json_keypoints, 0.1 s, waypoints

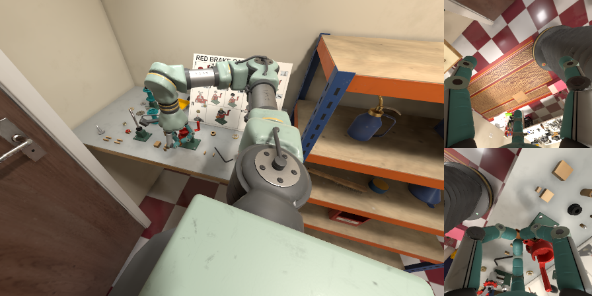R 366 -437 67, 0 0 -100, 11 -99 0, 9, tips 0 -11 132, 10 6 133, -12 7 132. L 326 355 243, 0 0 -100, 0 -100 0, 142, tips 0 82 147, 71 -41 147, -71 -41 147. Base. Head -68 46. Camera 53 -90 502, 26 -64 -73, -93 -37 0
{"right": {"points": [365.8, -437.6, 187.4, 364.4, -422.8, 67.4, 367.6, -451.5, 67.3], "thumb": [0.0, -11.3, 132.2], "index": [10.3, 6.0, 132.5], "middle": [-12.4, 6.8, 132.3]}, "left": {"points": [326.1, 354.8, 362.9, 326.3, 274.2, 242.7, 326.5, 436.3, 243.2], "thumb": [0.0, 82.0, 146.6], "index": [71.1, -41.1, 146.5], "middle": [-71.1, -41.0, 146.5]}, "base": [0.0, 0.0, 0.000], "head": [-1.192, 0.800]}

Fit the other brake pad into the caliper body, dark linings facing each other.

{"right": {"points": [365.4, -437.0, 187.3, 363.5, -418.8, 67.4, 367.5, -454.5, 67.2], "thumb": [0.0, -14.9, 132.2], "index": [13.9, 8.1, 132.6], "middle": [-15.7, 9.0, 132.5]}, "left": {"points": [326.5, 355.3, 362.9, 326.4, 274.2, 243.0, 326.4, 436.3, 242.9]}, "base": [0.5, -0.2, 0.000], "head": [-1.177, 0.799]}
